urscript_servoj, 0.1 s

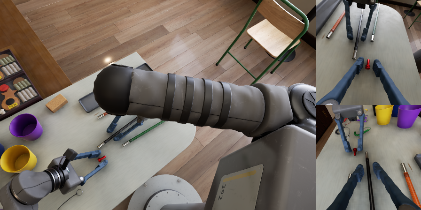R joints 94 -23 145 118 82 121 143, 433 -135 19, 31 77 -56, 93 -38 0, 26. L joints 52 31 -73 91 -99 77 -92, 430 -28 19, -32 -67 -67, -90 43 0, 26. Camera 269 58 763, 9 -46 -89, -89 -43 13
servoj([1.6411, -0.4040, 2.5321, 2.0528, 1.4318, 2.1196, 2.4977]) # right
rq_move(202) # right
servoj([0.9110, 0.5342, -1.2740, 1.5966, -1.7306, 1.3400, -1.6031]) # left
rq_move(201) # left

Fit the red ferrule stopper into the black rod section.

servoj([1.6341, -0.4035, 2.5319, 2.0466, 1.4374, 2.1162, 2.5004]) # right
rq_move(223) # right
servoj([0.9089, 0.5325, -1.2751, 1.5923, -1.7309, 1.3391, -1.6060]) # left
rq_move(219) # left
